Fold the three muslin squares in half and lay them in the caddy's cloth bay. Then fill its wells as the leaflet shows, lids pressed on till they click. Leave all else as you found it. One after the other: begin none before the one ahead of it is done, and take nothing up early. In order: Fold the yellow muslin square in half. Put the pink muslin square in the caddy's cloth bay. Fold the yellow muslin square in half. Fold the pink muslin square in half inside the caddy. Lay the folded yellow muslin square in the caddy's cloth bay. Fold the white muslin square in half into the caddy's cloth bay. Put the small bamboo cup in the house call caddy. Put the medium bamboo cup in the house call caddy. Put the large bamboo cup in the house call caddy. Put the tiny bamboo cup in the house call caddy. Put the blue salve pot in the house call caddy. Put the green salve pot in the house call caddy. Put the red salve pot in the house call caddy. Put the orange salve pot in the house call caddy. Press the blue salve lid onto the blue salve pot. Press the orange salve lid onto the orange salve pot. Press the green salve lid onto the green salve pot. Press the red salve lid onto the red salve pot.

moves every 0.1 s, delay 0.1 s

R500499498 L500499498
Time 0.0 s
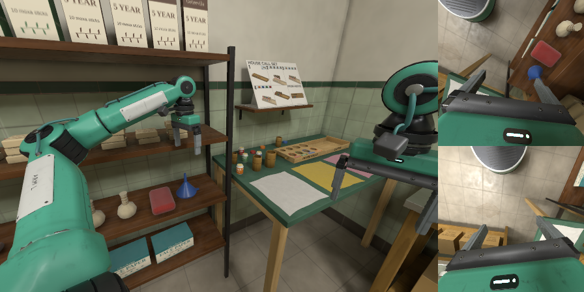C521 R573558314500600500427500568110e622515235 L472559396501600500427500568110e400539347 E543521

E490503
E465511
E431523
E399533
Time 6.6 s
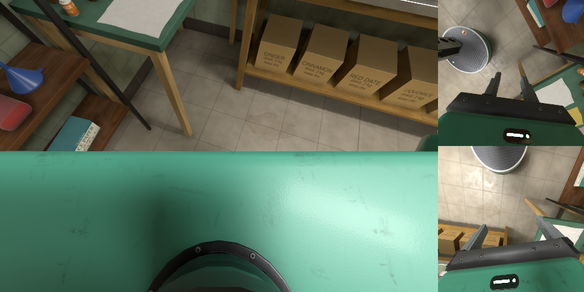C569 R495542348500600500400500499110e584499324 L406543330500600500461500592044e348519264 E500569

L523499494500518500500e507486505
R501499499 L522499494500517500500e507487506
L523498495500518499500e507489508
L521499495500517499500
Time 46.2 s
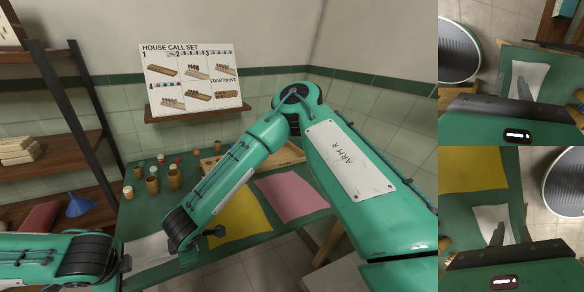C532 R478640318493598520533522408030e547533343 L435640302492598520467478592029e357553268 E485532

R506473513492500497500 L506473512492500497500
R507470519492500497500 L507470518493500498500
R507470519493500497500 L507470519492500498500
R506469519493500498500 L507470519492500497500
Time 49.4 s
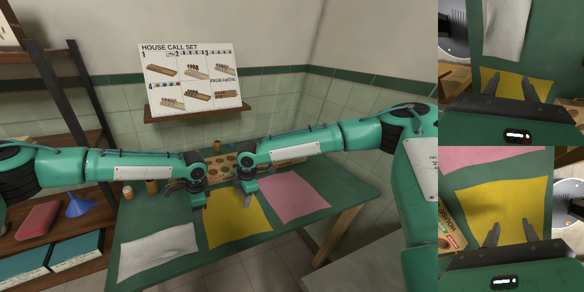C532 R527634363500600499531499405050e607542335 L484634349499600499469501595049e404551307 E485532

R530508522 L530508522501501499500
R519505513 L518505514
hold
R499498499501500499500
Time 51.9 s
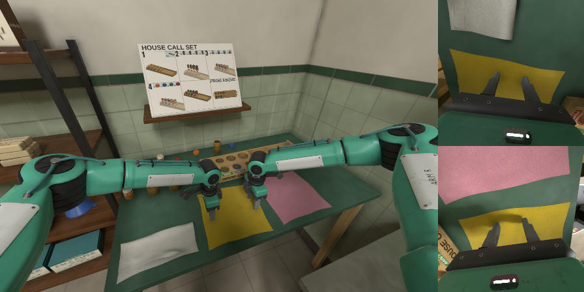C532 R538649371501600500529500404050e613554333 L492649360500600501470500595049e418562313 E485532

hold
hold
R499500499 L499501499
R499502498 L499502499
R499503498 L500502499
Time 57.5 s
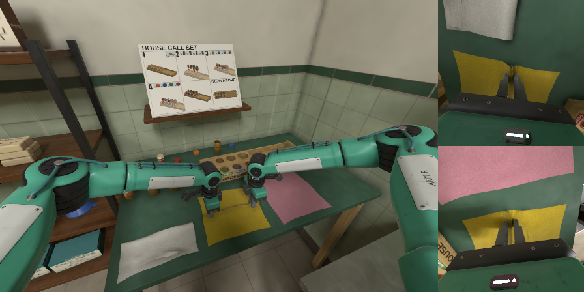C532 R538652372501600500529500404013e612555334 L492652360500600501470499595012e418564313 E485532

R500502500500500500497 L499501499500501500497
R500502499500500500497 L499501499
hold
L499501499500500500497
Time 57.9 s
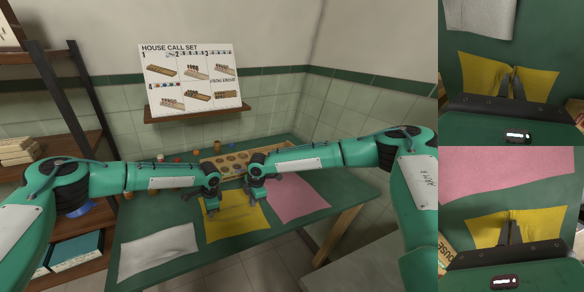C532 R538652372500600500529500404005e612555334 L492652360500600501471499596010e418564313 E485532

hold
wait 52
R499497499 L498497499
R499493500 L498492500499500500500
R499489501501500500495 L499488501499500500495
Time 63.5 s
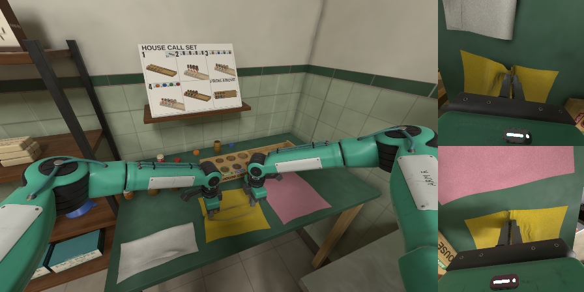C532 R538651372500600500529500404004e612555334 L492651360500600501471499596004e418564313 E485532

R499487500 L499487501
R499486500500499501500 L499487500
R498486502500499501500e499494500 L499487501e502493500
R497485506502500501500e498492500 L497486505502500501500e501490500
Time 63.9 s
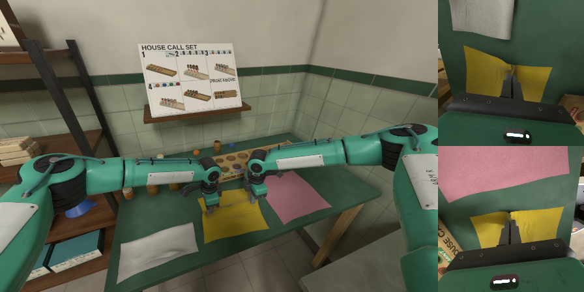C532 R537647372500600500530501405002e613554333 L492646361500600500471500596002e418562313 E485532

R495483510504500501500 L496484509504500501500e502488500
R494482512506500502500 L495482511506500502500e500488499
R494481513506500502500 L495481511506500502500e500489499
R495481512506500502500 L495481511506500502500e500490499
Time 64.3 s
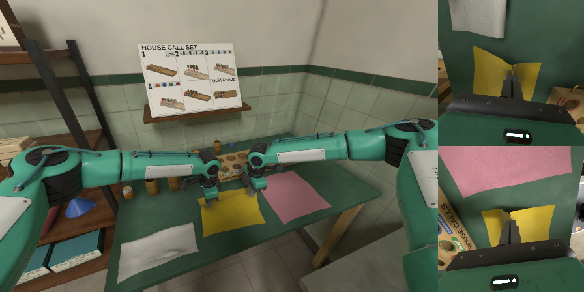C532 R536640376498600505530506405002e613550332 L491640364498600505471495595002e418556312 E485532

R495480513506500502500 L495481511506500502500e501489499
R495482512506500502500 L494482511506500502500e501489499
R495482513506500502500 L494482512506500502500
R494482514506500502500 L494484513506500502500
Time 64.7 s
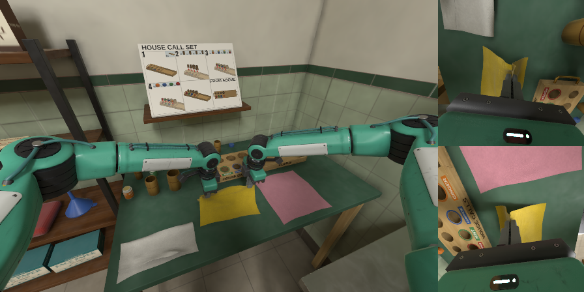C532 R534633382495599514529515406002e614547332 L489632369495599513471486595002e418551312 E485532

R493484516506500502500 L494485515506500502500
R493486517506500502500 L494486516506500502500
R493486517506500502500 L493486516506500502500
R492486517506500502500 L493486515506500502500
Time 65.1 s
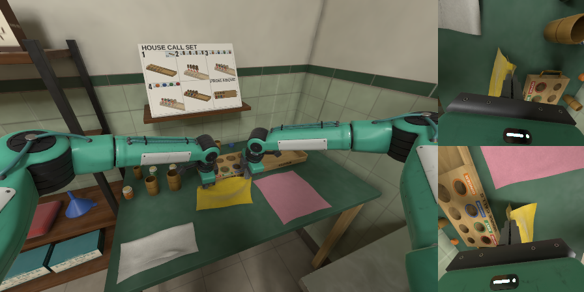C532 R531627389492597522529523407002e613546332 L486626376492597521472478593002e418547311 E485532

R492485517506500502500 L493485515506500502500
R493486517506500502500 L494486515506500502500e506493500
R494486516506500502500e493496503 L494487515506500502500e506493500
R496491510 L496491509
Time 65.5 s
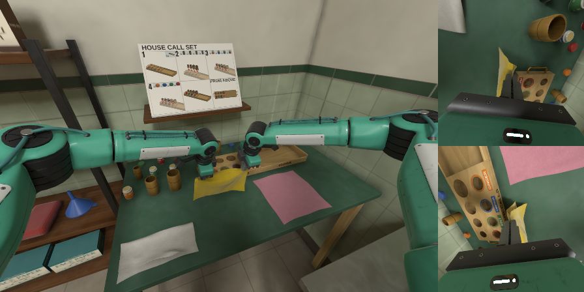C532 R528621396489595529528531409002e612545333 L484620383489595529472469591002e419544311 E485532

hold
hold
hold
hold
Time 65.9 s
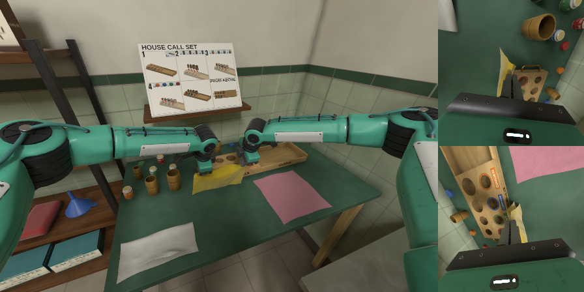C532 R527619399488594532528535410002e611544333 L483618386488594532473466590002e419543311 E485532

hold
hold
hold
hold
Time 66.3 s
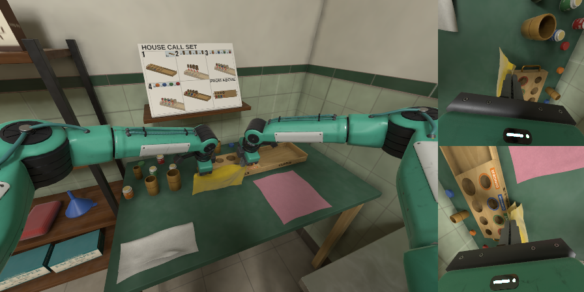C532 R527619399488594532528534410002e611544333 L483618385488594532473466590002e419543311 E485532

hold
hold
hold
hold
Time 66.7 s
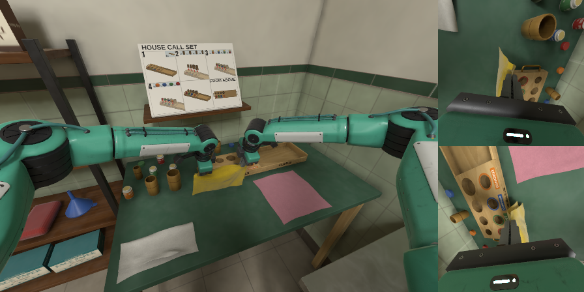C532 R527619399488594532528534410002e611544333 L483618385488594532473466590002e419543311 E485532

hold
hold
hold
hold
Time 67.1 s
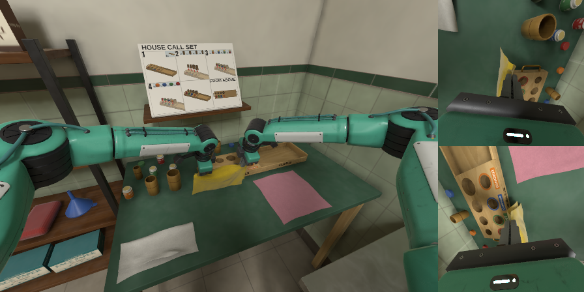C532 R527619399488594532528534410002e611544333 L483618385488594532473466590002e419543311 E485532

hold
hold
hold
hold
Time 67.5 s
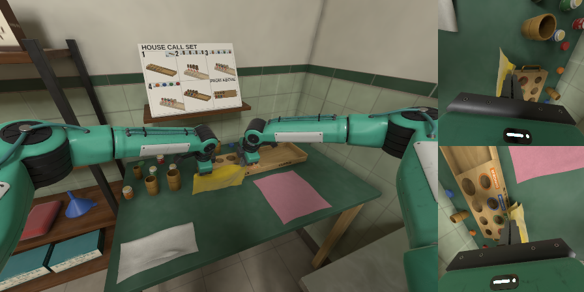C532 R527619399488594532528534410002e611544333 L483618385488594532473466590002e419543311 E485532

hold
hold
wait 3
R500493504 L497494502
R500490508 L496491504
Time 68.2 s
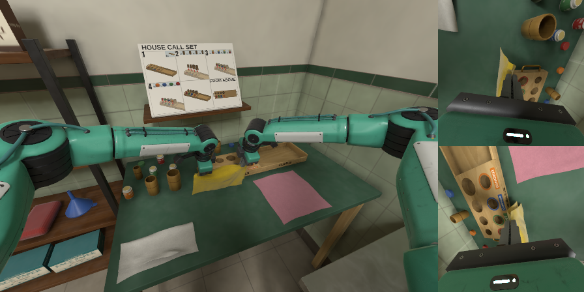C532 R527619399488594532528534410002e611544333 L483618386488594532473466590002e419543311 E485532

R500494504 L497494501
R501502496 L499502495
R503505492 L501506492
R503506491 L502507491
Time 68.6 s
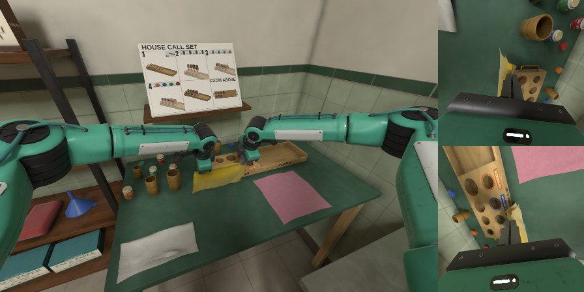C532 R528618400488594532528534410002e610543333 L482617386489594532473466590002e419542310 E485532

R503507490502500500500 L502508489501500501500
R504509487503500501500 L502509487502500501500
R505509486503500501500 L503509486503500501500
R505509485503500501500 L504509485503500501500
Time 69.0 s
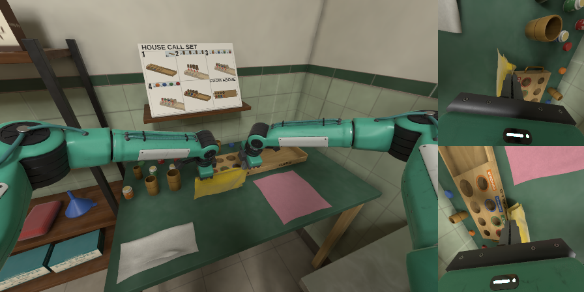C532 R529622396487593535527537411002e614545331 L484621381488593534473464589002e418543310 E485532

R504509486503500501500e507502496 L503509485503500502500e503498500
R504510485503500501500 L503510485503500502500
R505509486503500500500 L503509486503499501500
R505510486503500500500 L503510486503499501500
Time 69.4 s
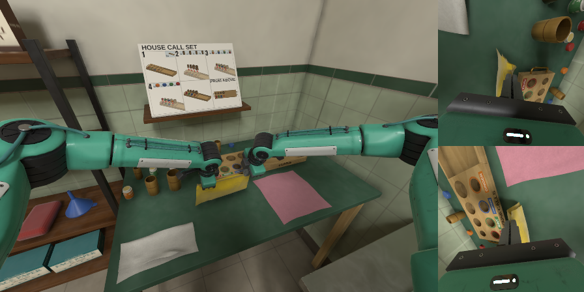C532 R531626391485591538527541413002e618546329 L486626376486591538474460588002e419542311 E485532

R504509486503500501500 L503509485502500501500
R505509486503501501500 L504509485502500501500
R505509486 L504509486503500501500
R505510486503500501500 L503510485503500502500
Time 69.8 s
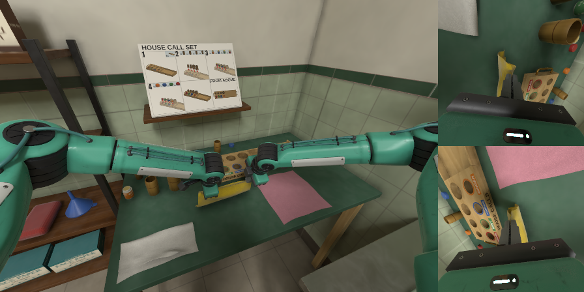C532 R533630385484589542526545415002e622549326 L488630371485590541474456586002e419543311 E485532

R504510486503500501500 L503510485503500502500
R505510485503500501500 L503509486503500501500
R505509486503500500500 L503509486503500501500e508502502
R504509486503500500500 L503510486503500501500e508502502
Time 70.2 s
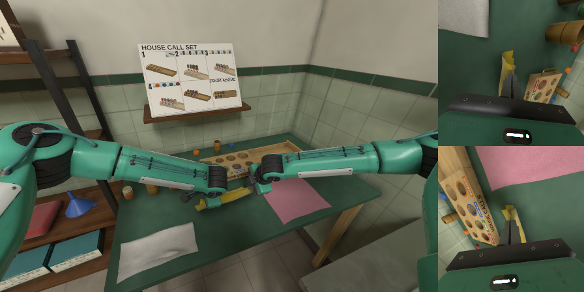C532 R535635380482587545525549416002e626553324 L490634365484588545475452584002e421544311 E485532

R505509486503500501500 L503509485503500502500e509502502
R505509486503500501500 L504509485
R505509486503501501500 L504509486503499501500
R505510486503501500500 L503509486503499501500
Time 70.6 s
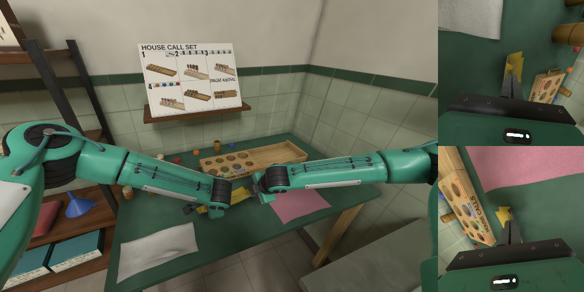C532 R537639374481585549525552419002e629556321 L492639360482586548476449582002e424544312 E485532

R505510486503500500500 L503510485503500501500
R505509486503500501500e505506495 L503509486503500502500
R505509486503500501500 L503509486503500502500
R504509487503500500500 L503509487502500501500
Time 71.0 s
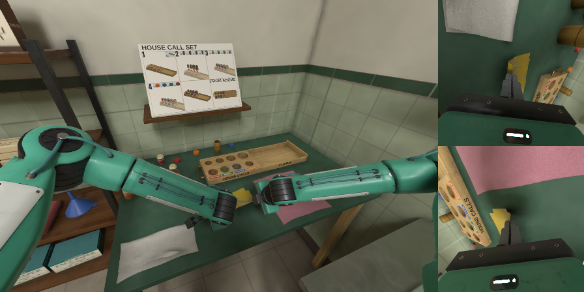C532 R539644369480583552524556421002e632559319 L494643354481583552476444580002e427547313 E485532

R503505492 L502506490501500501500
R501501497
hold
hold
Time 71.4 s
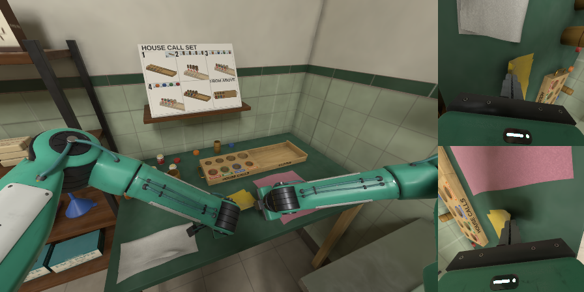C532 R540646366480582554524558422002e633561317 L495646351480582553477443579002e429548314 E485532

hold
R500499499500500500526 L498499499500500500526
hold
hold
L500498500
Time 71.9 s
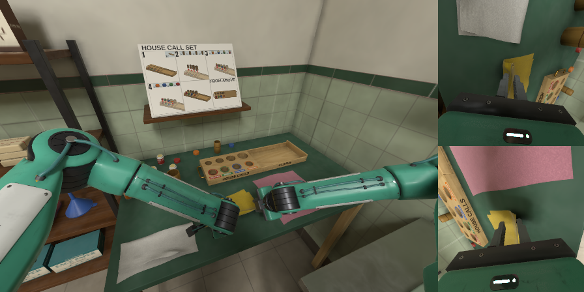C532 R540646366480582554524557422028e634561317 L494646351480582553477443579023e429548314 E485532

hold
hold
hold
R501494495497500499500 L501494494497500499500
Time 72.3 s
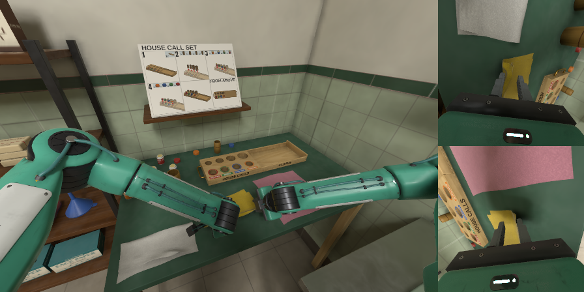C532 R540646366480582554524557422028e633561317 L494645352480582553477443579028e429548314 E485532

R503489490494500498500 L503489489494500497500
R504486488493500497500 L503487487493500497500
R503486489492500497522 L503487489492500497522
R504482496489501496500 L504483496489499496500
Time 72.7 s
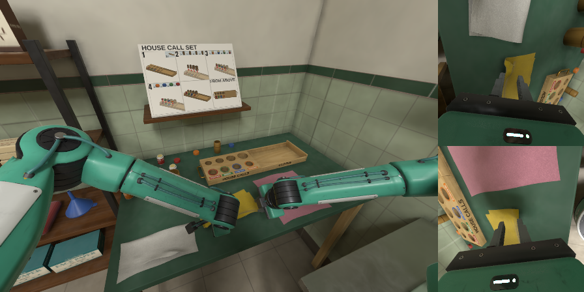C532 R542642363482586547525550417028e635559316 L496642348483587547476451583029e426547313 E485532

R505477504486501494500 L505478504486499495500e489493497
R505474508484500494500 L506475508484500494500
R505474508484500494500 L506474508484500494500
R506474508484500494500e487480509 L506474507484500494500
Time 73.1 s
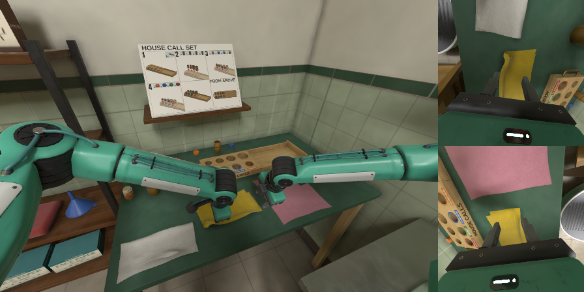C532 R544633364489595528528530409050e633552317 L498633350490596528472471591050e422544312 E485532

R506474508484500494500 L506473507484500494500
R506473507485500494500 L506473507485500494500
R505475506486500495500 L506475507486500495500
R503483504491500497500 L504484504491500497500e504503501
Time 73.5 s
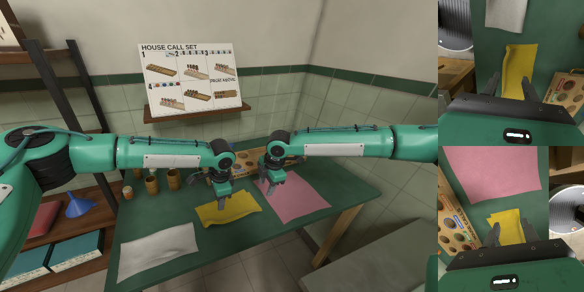C532 R547622368498600506530507405050e628544320 L501621353498600505470494595050e420545312 E485532

Le504501501
L500499498500500500500
R499499498 L499499498
hold
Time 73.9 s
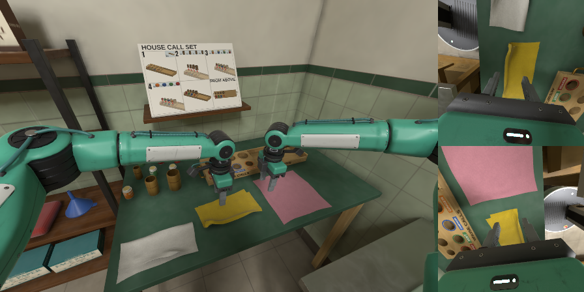C532 R548619369499600501530501405050e626543322 L502619354500600500470500596050e421546312 E485532

hold
hold
R499500499 L499500499
hold
hold
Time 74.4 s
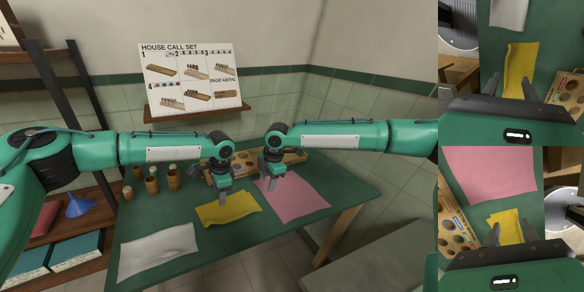C532 R547619369499600501530501405050e626543322 L501619354500600500470500595050e421546312 E485532

hold
B502500497
B509500490
B519500479
B530500467
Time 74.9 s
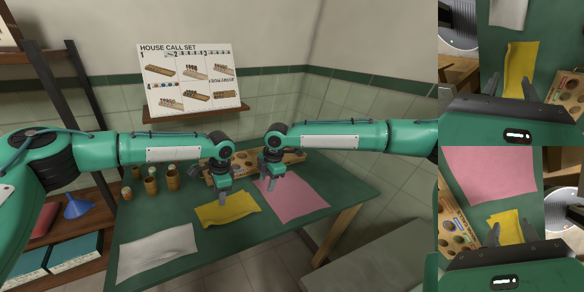C532 R547619369499600501530501405050e626543323 L501619354500600500470500595050e421546313 E485532

B539500457
B546499449
B550499444
R500497497500500500500 B554498440
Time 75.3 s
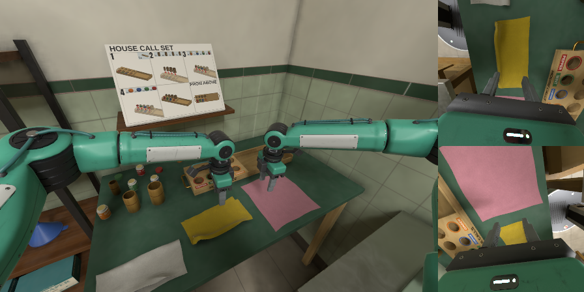C532 R547620369499600501530501404050e626543322 L502619355500600500470500595050e421546312 E485532

R500498498 B554498439
B552498441
B549499444
B545499449
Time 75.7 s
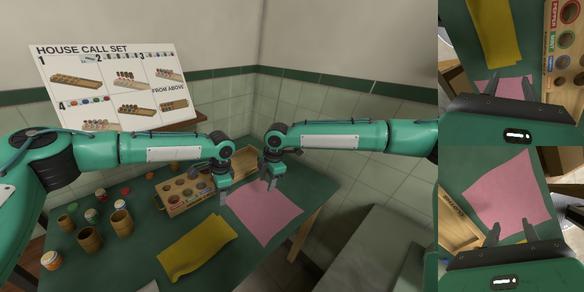C532 R548620369499600500530501404050e626543321 L502619354500600499470500595050e421546311 E485532

B538499458
B529499468
B519500479
B508500490
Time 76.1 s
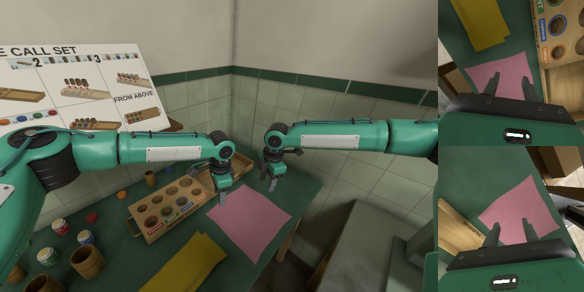C532 R547620368499600500530501404050e626543321 L502619354500600499470500595050e421546311 E485532

hold
hold
hold
hold
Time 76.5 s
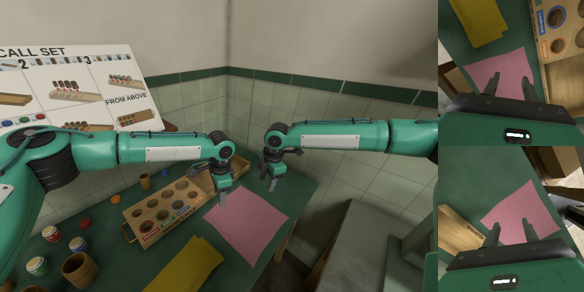C532 R547619369499600501530501405050e626543322 L501619354500600500470500595050e420546312 E485532

R497508504500493500500 L502509495500493500500
R494516507500486500500 L506516487500486500500
R493520508500483499500 L507520484500483500500
R493520509500483499500 L507520485500483500500
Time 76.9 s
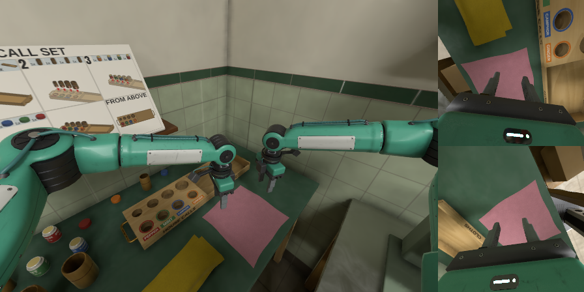C532 R546623370499600500539501408050e624544324 L503623352500600500461500592050e421547312 E485532

R494519509500483500500 L507521485500483500500
R494520509500483500500 L508521485501483500500e507506502
R493520509501483500500 L507520485501483500500
R494518508501484500500e487505510 L506518487500484500500
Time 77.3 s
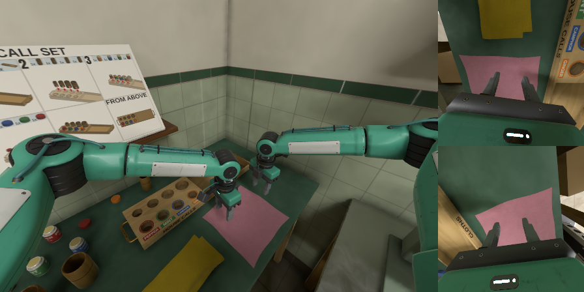C532 R544632375500600499561500420050e619548328 L506632346500600500439500580050e423551313 E485532

R496511505500490500500e492503506 L504512491500490500500
R498503501500496500500
hold
L499498498500500500500
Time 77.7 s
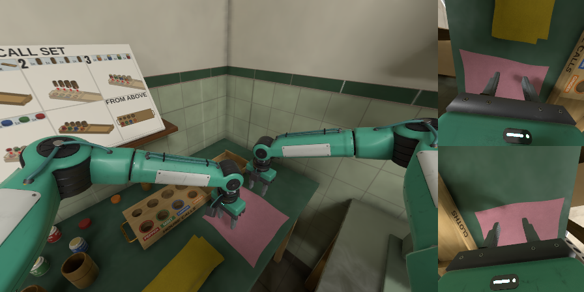C532 R542637377500600500572500431050e616549330 L508637343500600500428500569050e425552313 E485532

hold
hold
hold
R500498499 L500499499
L501499499
